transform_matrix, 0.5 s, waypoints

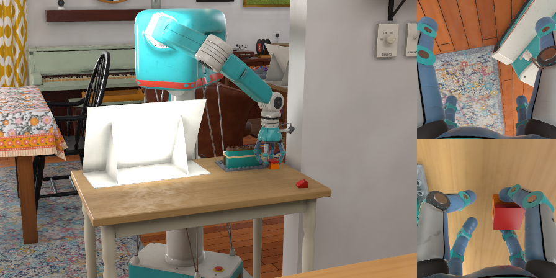R 438 -259 793, 0 0 -100, 2 -100 0, 41, tips 0 -26 123, 29 0 124, 0 28 124, -26 0 123. L -131 349 475, 7 -3 -100, 97 -22 8, 126, tips 0 73 123, 73 0 123, 0 -73 123, -73 0 123. Base. Camera 941 -2166 1339, -35 91 -23, 93 36 0
right matrix: 1.000 0.018 -0.005 0.438 0.018 -1.000 -0.005 -0.259 -0.005 0.005 -1.000 0.793; gripper: 0.041; thumb: 0.000 -0.026 0.123; index: 0.029 0.000 0.124; middle: 0.000 0.028 0.124; ring: -0.026 0.000 0.123
left matrix: 0.223 0.972 0.070 -0.131 0.975 -0.221 -0.031 0.349 -0.015 0.075 -0.997 0.475; gripper: 0.126; thumb: 0.000 0.073 0.123; index: 0.073 0.000 0.123; middle: 0.000 -0.073 0.123; ring: -0.073 0.000 0.123
base: 0.000 0.000 0.000

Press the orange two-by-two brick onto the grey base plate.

right matrix: 0.997 -0.064 -0.038 0.369 -0.064 -0.998 0.015 -0.200 -0.039 -0.013 -0.999 0.845; gripper: 0.025; index: 0.017 0.000 0.120; middle: 0.000 0.017 0.120; ring: -0.027 0.000 0.123
left matrix: 0.223 0.972 0.069 -0.131 0.975 -0.221 -0.031 0.349 -0.015 0.074 -0.997 0.475
